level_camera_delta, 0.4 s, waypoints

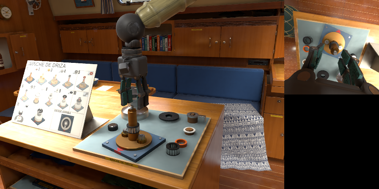R -37 260 714, -1 100 0, -82 0 58, 54. Base. Camera 435, -2 32 95, 100 5 0

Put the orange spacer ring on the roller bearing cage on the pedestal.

R570487492500500500500 B500500500
